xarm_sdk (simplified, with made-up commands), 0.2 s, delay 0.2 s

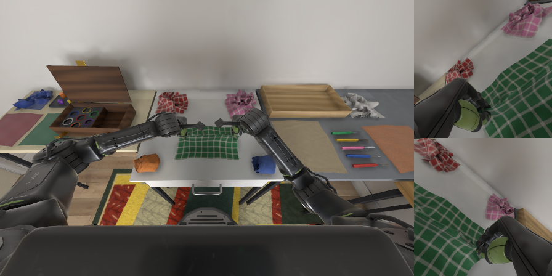R 475 -128 851, -1 -1 -100, 100 -1 -1, 0, tips 15 41 125, 21 52 126, 4 50 126, -13 46 122, -28 49 109. L 478 106 836, 0 0 -100, -100 1 0, 0, tips 15 -35 124, 22 -47 125, 4 -46 125, -13 -47 122, -28 -49 109. Base. Head 0 55. Camera 94 0 1361, 57 0 -82, 0 -100 0
right.set_servo_cartesian([475.0, -128.4, 851.2, -179.7, 0.3, 89.7])
right.set_gripper_position(0)
right.move_thumb(14.5, 40.9, 124.7)
right.move_index(21.0, 52.2, 125.8)
right.move_middle(4.2, 49.7, 125.7)
right.move_ring(-12.9, 46.5, 121.8)
right.move_little(-27.6, 48.9, 109.4)
left.set_servo_cartesian([477.7, 106.5, 836.4, -179.9, 0.0, -90.4])
left.set_gripper_position(0)
left.move_thumb(15.3, -34.6, 123.7)
left.move_index(22.0, -47.0, 124.6)
left.move_middle(4.2, -45.8, 125.1)
left.move_ring(-12.6, -47.1, 121.9)
left.move_little(-27.8, -48.7, 109.3)
base.move(0.0, 0.0, 0.0)
head.move(-0.1, 55.0)

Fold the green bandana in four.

right.set_servo_cartesian([493.7, -127.7, 899.5, -180.6, 0.3, 89.2])
right.move_thumb(16.7, 60.0, 117.3)
right.move_index(20.0, 41.6, 121.5)
right.move_middle(4.7, 43.5, 122.6)
right.move_ring(-12.9, 47.2, 121.7)
left.set_servo_cartesian([496.9, 112.9, 891.8, -179.0, 0.0, -90.4])
left.set_gripper_position(1)
left.move_thumb(16.2, -49.2, 119.0)
left.move_index(19.9, -37.5, 120.4)
left.move_middle(4.6, -41.8, 123.0)
left.move_ring(-12.6, -47.8, 121.9)
left.move_little(-27.6, -49.5, 109.2)
head.move(-0.3, 55.1)
